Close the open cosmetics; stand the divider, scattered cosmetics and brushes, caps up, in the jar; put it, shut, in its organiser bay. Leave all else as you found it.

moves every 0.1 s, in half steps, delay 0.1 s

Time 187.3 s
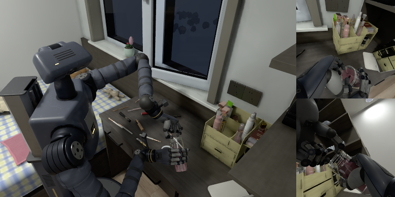C534 R545683412597508522521430432036t515522625i520581627m504563625r487579622l472583609e471701342 L535671421524574437422476442015t517474607i517433608m506456569r490459560l478459554e491615513

Rm500490496r500492499 L497492507t500502500i500498500m500501504
L492480523t499502500r500499503
Rr500503501 L478476547501498507500l500500501
Rt499532492m501489496r500507501 L462482573502494521500r500500501l500500501e449474558
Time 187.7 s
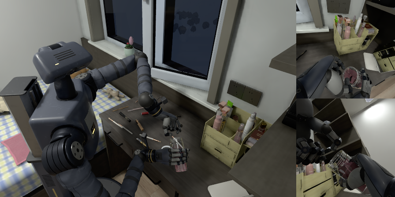C534 R545683412597508522521430432036t515521625i520581627m504564625r487573621l472583609e471701342 L534669424523574437422475442017t517476606i517431608m506457574r490460565l479461559e490614516

Rm501490496r500505500 L452496592502490534500e436476568
Rr500499500 L447508603502486538500
Rr501492499 L444516609504482539500
L446522609505478537500
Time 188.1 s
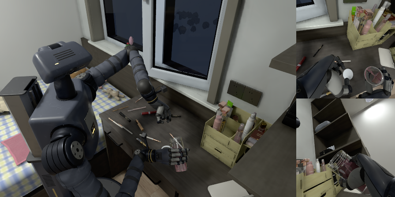C534 R545683412597508522521430432035t515522625i520581627m504564625r488576622l472583609e471701342 L521669448509579440439457434017t517476606i517431608m506457574r490460566l479461559e472611534

Rt499531493r500503500 L448528610506476531500e422512557
Rm500489496r499508501 L448532610508474526500
Rm500490497r499505500 L450534609512470523500
Rr500497499 L455538609515468520500
